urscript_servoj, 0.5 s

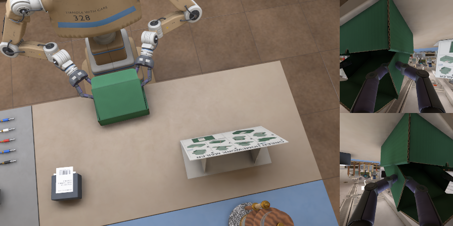R joints 3 37 -61 129 33 -37 -77, 380 -114 113, 82 43 -37, -46 89 0, 0, tips 0 -4 144, 0 9 147. L joints 17 42 -80 129 45 -38 -72, 381 116 112, 82 -44 -37, 46 89 -1, 0, tips 0 5 144, 0 -8 148. Torso joints 482. Base. Camera 1034 74 1545, -31 10 -94, 26 96 1
servoj([0.0570, 0.6510, -1.0693, 2.2523, 0.5799, -0.6544, -1.3388]) # right
rq_move(255) # right
set_thumb([0.000, -0.004, 0.144]) # right
set_index([0.000, 0.009, 0.147]) # right
servoj([0.2974, 0.7347, -1.3882, 2.2445, 0.7780, -0.6699, -1.2525]) # left
rq_move(255) # left
set_thumb([0.000, 0.005, 0.144]) # left
set_index([0.000, -0.008, 0.148]) # left
set_torso([0.482])
set_base([0.000, 0.000, 0.0000])

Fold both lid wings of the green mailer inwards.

servoj([0.0649, 0.6508, -1.0730, 2.2440, 0.5647, -0.6569, -1.3301]) # right
rq_move(243) # right
set_thumb([0.000, -0.010, 0.144]) # right
set_index([0.000, 0.015, 0.146]) # right
servoj([0.3040, 0.7345, -1.3906, 2.2425, 0.7638, -0.6748, -1.2464]) # left
rq_move(244) # left
set_thumb([0.000, 0.011, 0.145]) # left
set_index([0.000, -0.013, 0.147]) # left
